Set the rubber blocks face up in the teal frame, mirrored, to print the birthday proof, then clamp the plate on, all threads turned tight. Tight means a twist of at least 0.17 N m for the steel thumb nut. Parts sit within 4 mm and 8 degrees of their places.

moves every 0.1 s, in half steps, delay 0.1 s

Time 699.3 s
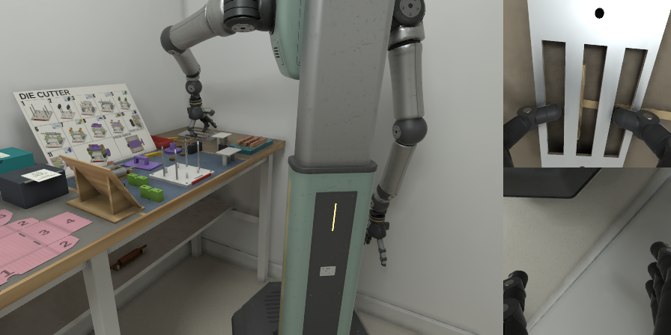C520 R634693532506600502479499598126t500425645i523574647m500574647r477574647e627553492 L439592628507599513451514414050t500535631i523397629m500467633r477397629e432488552

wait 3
L501500498502502501500
Lt500499498m500501498
Lt500495498m500505498
L501500498t500492498m500508498
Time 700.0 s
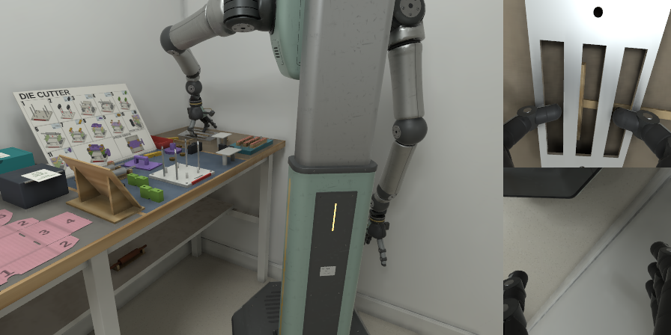C520 R634693532506600502479499598126t500425645i523574647m500574647r477574647e627553492 L439593628507599513451515414049t500534630i523397629m500467632r477397629e431488552

Lt500500501m500501500
Lt500499499i500503503m500503498r500503503
Lt500499499i500506505m500504498r500506505
Lt500495498m500508497
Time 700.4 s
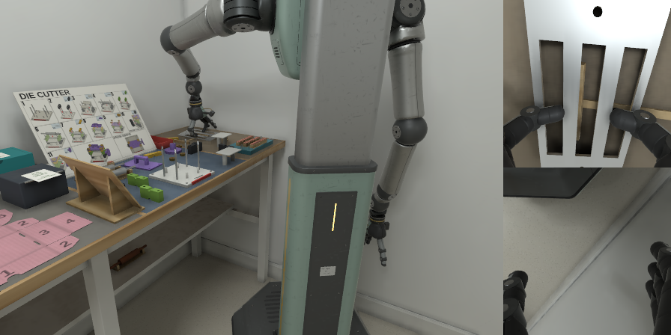C520 R634693532506600502479499598126t500425645i523574647m500574647r477574647e627553492 L439593628507599513451515414043t500532629i523397629m500470631r477398629e431488552

Li500506505m500506499r500506505
Li500506505r500506505
Li500507505r500506505
hold
